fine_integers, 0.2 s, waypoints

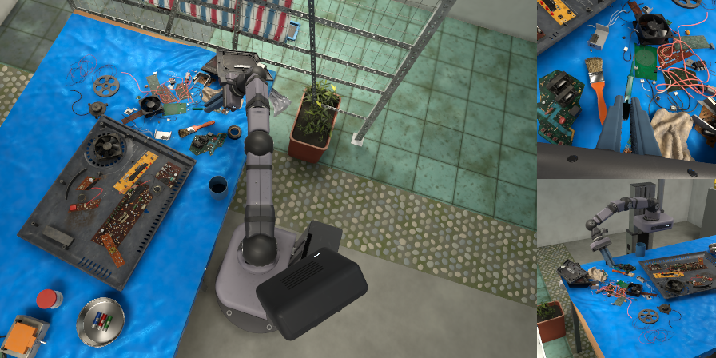R 416 -495 810, 61 23 -76, 37 -93 2, 11. Camera 54 206 2151, 4 -35 -94, -95 -30 7
41638,-49516,81039,-27928,-5405,-10412,1121

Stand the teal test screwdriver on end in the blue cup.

41664,-49130,82132,-28540,-5978,-10431,0
